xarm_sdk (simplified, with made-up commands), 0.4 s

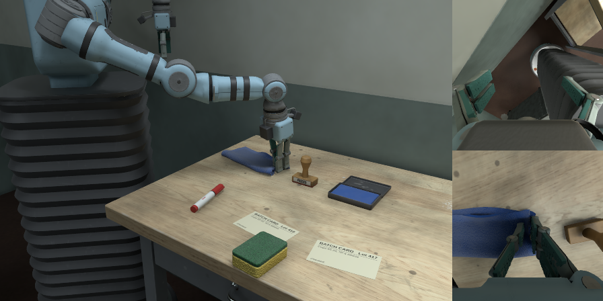R 571 -182 23, 14 15 -98, 49 -87 -7, 13. L 252 290 267, 0 0 -100, 0 -100 0, 120. Camera 305 -1234 482, 10 93 -36, 99 -11 -1
right.set_servo_cartesian([570.7, -182.1, 23.3, -175.9, -11.2, 28.3])
right.set_gripper_position(89)
left.set_servo_cartesian([252.2, 289.7, 266.5, 180.0, 0.0, 0.0])
left.set_gripper_position(850)

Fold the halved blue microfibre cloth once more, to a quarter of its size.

right.set_servo_cartesian([567.6, -176.5, 22.2, -176.0, -10.9, 28.3])
right.set_gripper_position(43)
left.set_servo_cartesian([252.5, 289.7, 266.4, 180.0, 0.0, 0.0])
